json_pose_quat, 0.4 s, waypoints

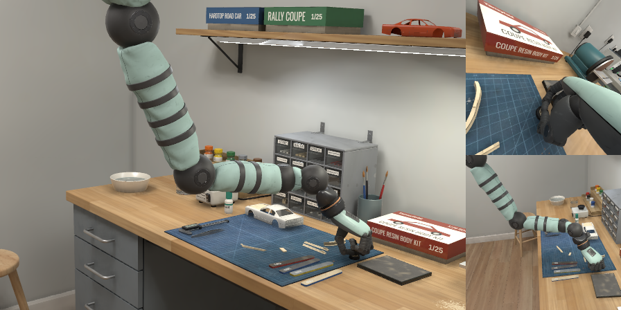R 525 -229 4, 1 0 -100, 64 -77 1, 0, tips 16 41 103, 21 52 105, 5 44 71, -11 40 63, -27 37 57. Base. Camera -735 -1189 581, 64 74 -20, 76 -65 3
{"arm": {"position": [0.525, -0.229, 0.004], "rotation": [0.001, 0.940, 0.342, 0.005], "gripper": 0.000, "thumb": [0.016, 0.041, 0.103], "index": [0.021, 0.052, 0.105], "middle": [0.005, 0.044, 0.071], "ring": [-0.011, 0.040, 0.063], "little": [-0.027, 0.037, 0.057]}, "base": [0.000, 0.000, 0.000]}

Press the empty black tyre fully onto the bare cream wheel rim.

{"arm": {"position": [0.524, -0.229, 0.013], "rotation": [0.000, 0.940, 0.342, 0.000], "gripper": 0.004, "thumb": [0.016, 0.031, 0.108], "index": [0.022, 0.062, 0.110], "middle": [0.005, 0.044, 0.074], "ring": [-0.011, 0.040, 0.066], "little": [-0.027, 0.037, 0.058]}}
